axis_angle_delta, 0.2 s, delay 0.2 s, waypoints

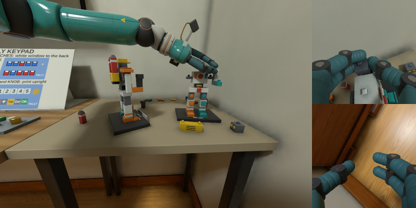R -127 -243 275, -62 -1 -78, 52 74 -42, 25, tips 0 -22 145, 12 21 147, -12 21 147. L 573 -47 948, 24 -87 -43, -93 -7 -37, 7, tips 0 13 145, 12 -5 143, -12 -17 147. Base. Head 16 17. Camera 183 26 938, 92 27 -29, 28 -96 0

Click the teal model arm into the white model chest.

right position: 0.0 0.0 0.0; gripper: 2.6; thumb: 0.0 0.1 0.0; index: 0.0 0.0 0.0; middle: 0.0 0.0 0.0
left position: -0.2 0.0 0.1; rotation: 0.01 -0.80 0.60 0.8; gripper: 0.0; thumb: 0.0 -0.9 -0.4; index: 0.0 0.1 -0.1; middle: 0.0 1.7 -0.6
base: 0.0 0.0 0.0
head: -0.1 0.1
